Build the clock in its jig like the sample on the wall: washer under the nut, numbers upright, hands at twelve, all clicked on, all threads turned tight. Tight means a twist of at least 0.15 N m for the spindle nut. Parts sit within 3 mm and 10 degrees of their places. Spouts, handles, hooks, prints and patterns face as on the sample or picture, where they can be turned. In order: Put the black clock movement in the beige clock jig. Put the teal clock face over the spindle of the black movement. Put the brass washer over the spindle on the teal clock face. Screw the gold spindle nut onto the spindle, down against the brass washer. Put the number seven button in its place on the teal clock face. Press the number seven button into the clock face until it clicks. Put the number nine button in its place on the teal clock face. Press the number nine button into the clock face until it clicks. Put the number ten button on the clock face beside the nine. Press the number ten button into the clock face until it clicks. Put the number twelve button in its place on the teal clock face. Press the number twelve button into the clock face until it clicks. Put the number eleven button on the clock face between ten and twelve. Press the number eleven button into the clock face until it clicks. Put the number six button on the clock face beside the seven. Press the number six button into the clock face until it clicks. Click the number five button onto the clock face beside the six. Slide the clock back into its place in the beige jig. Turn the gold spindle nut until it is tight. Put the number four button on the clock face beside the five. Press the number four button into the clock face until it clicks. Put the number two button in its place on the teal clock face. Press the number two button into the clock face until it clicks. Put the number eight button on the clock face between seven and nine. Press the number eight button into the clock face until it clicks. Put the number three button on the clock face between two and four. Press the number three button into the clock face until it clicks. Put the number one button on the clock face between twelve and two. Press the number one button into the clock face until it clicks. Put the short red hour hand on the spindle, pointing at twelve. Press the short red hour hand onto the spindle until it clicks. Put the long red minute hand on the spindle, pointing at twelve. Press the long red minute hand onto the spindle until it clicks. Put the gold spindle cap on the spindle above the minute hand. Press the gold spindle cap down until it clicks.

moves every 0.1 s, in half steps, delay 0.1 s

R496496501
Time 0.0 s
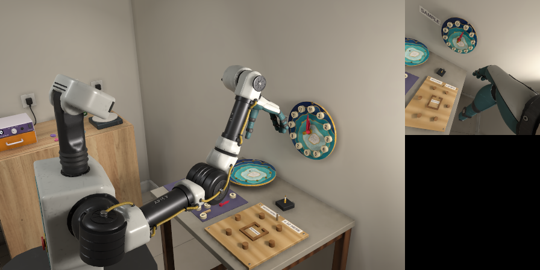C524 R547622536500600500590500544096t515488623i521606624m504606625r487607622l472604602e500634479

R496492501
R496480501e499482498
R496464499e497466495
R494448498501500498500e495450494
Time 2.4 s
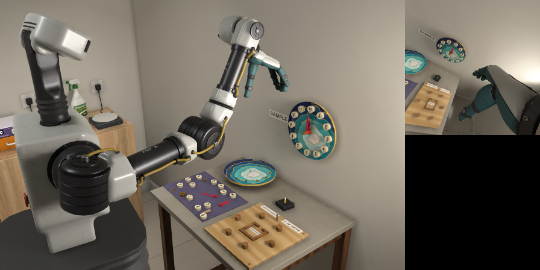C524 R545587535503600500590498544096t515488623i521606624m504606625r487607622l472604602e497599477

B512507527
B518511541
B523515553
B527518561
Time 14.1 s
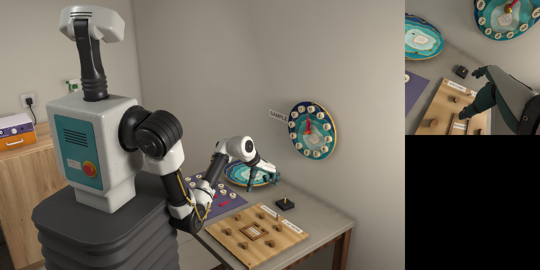C524 R553691566499600500590500544085t515496624i524594626m506598625r490540566l479539560e485674499

R557532540t500505500m500495500
R570544551501500498500t500502500m500499500
R579548556t500507500i500497500m500497500r500501499l500500499
R575548554t500501500i499500500m501500500r500501500l500499500
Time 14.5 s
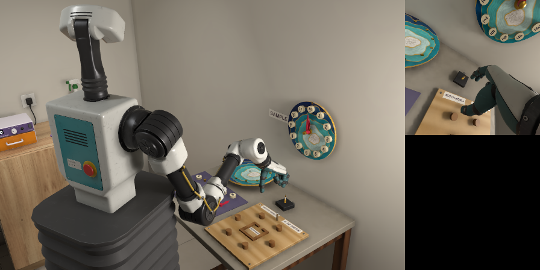C524 R567700575500600500590501545074t515502624i524590625m506593625r490540565l479539560e495669505

R567542548t500509501i500496501m500495500r500501499l500500499
R550532536t500498500i500502500m500499500r500500501l500500501
R533522523
R515510511
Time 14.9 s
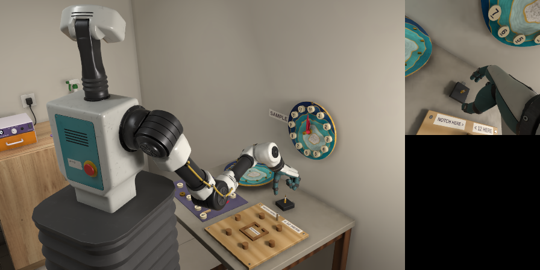C524 R579708583500600500589500545070t515505625i524590626m506590625r490540566l478539560e502663513

hold
hold
hold
hold
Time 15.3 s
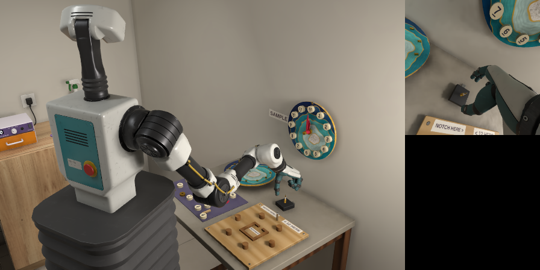C524 R579708584500600500589500545073t515503624i524591625m506591625r490540566l478539560e503662513

hold
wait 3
R496512501
R496528501
R496546501
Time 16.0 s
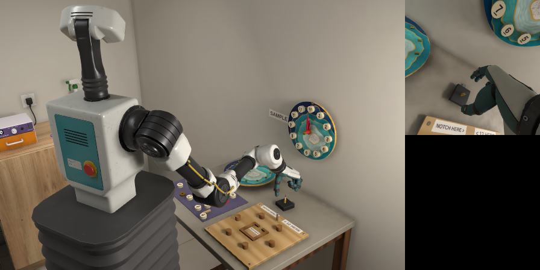C524 R579711584500600500589500545073t515503624i524591625m506591625r490540566l478539560e503662514

R496552499
R496550499
R498538499
R498520499
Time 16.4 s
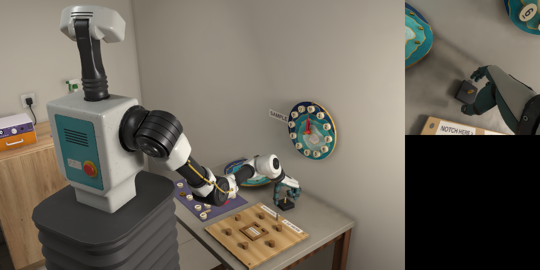C524 R579721584500600500589500545073t515503624i524591625m506591625r490540566l478539560e502661515

hold
hold
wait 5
Rt500505500i500495500m500495500
hold
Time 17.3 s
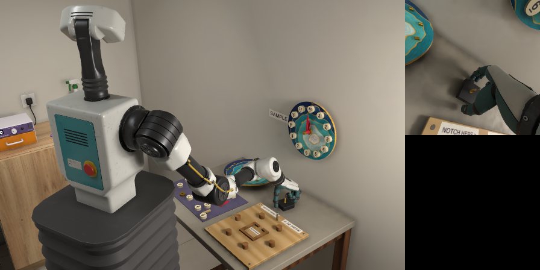C524 R579723584500600500589500545071t515504624i524590625m506590625r490540566l478539560e502661515

Ri500495500m500495500
Rt500504500i500495500m500495500
Rt500504500i500495500m500495500
Rt500504500i500495500m500495500
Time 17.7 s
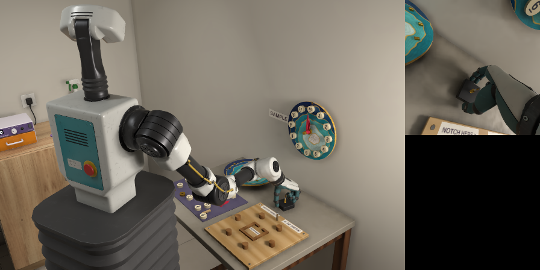C524 R579723584500600500589500545059t515509624i524583625m506583625r490540566l478539560e502661515

Rt500504500i500495500m500495500
Rt500504500i500495500m500495500
Rt500499500i500499500m500498500
Rt500508500i500497500m500497499r500500499l501500499
Rt501517498i499494499m500494498r500500497l501500497
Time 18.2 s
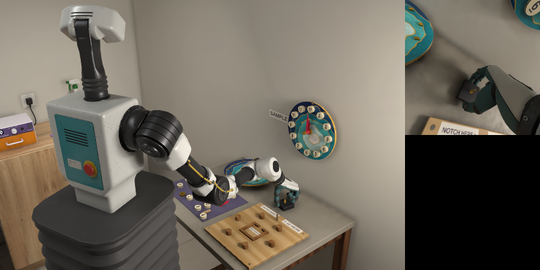C524 R579723584500600500589500545054t515510625i524579625m506579626r490540566l479539560e502661515

Rt501524497i499490499m500491498
R497486497m500490498r500500497l501500497
R494472494t501523496i499488498m500488497r500500497l501500497
R484458483
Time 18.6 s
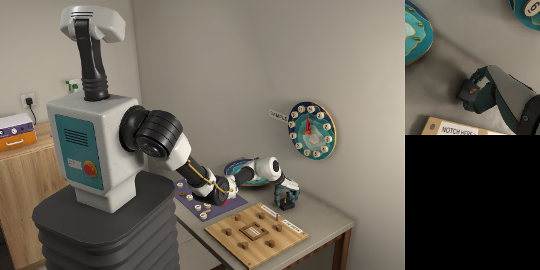C524 R579721583500600500589500545051t515513625i524579625m506579625r490540562l479539556e502662514

R466452462498498499500t502522496r500500497l500500498
R447452440498494499500r500501497l500500498
R434454423500492500500
R426464415500492500500t502523496r500501497l500501498
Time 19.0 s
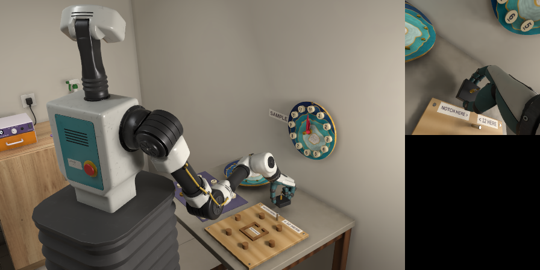C524 R570712573501600500588499547050t515513624i524579625m507579625r490541559l479539554e495671501

R421478411499492502500
R419492408499492502500
R419502408499492502500r500501499l500501499
R424510412499492502500
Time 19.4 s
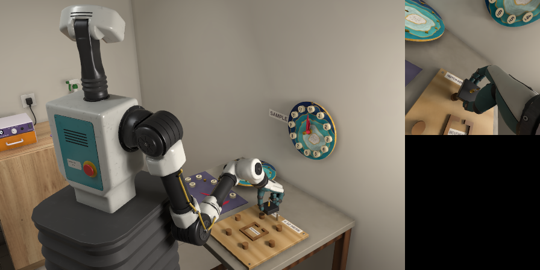C524 R554709555501600500586499552050t515513624i524579625m507579625r490541557l478540552e484677481

R430514422499492502500
R442516436498494499500r499501499l500501499
R459516456498496499500
R476514476
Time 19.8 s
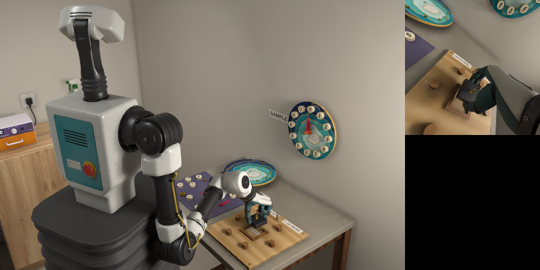C524 R543713541501600500583500555050t515513624i524579625m507579625r490542556l478542551e474677465

R490506491
hold
hold
hold
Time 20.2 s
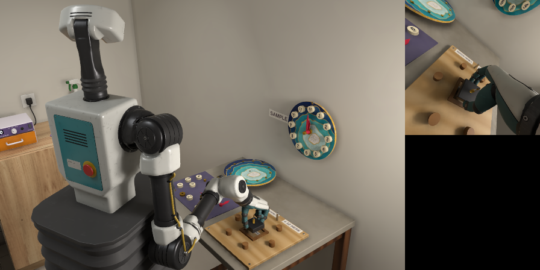C524 R542714540500600500583500556050t515513624i524579625m507579625r490543556l478542551e473677464

hold
R499498504
R501500504
hold
R499498502
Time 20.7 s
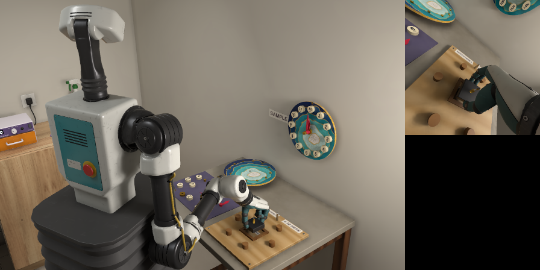C524 R542714540500600499583500556050t515513624i524579625m507579625r490543556l478542551e473677464

hold
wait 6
R498502499511498499500
R501506498521498500500
R499510496519498500500
